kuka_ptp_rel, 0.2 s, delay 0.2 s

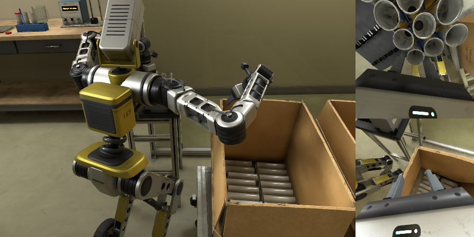R joints 92 121 -78 121 130 -79 -57, 266 -391 914, 34 55 -76, 85 -53 0, 58. L joints 107 36 -93 122 105 -88 65, 338 91 872, 1 -1 -100, -35 -94 1, 47. Torso joints 257. Base. Camera -796 -694 1483, 75 41 -51, 46 -89 -4

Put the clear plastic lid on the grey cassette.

R: PTP_REL {A1 -0.01, A2 -0.05, A3 0.00, A4 -0.03, A5 -0.01, A6 0.00, A7 0.02}
L: PTP_REL {A1 0.31, A2 3.45, A3 0.79, A4 -5.48, A5 0.20, A6 -3.58, A7 -8.23}
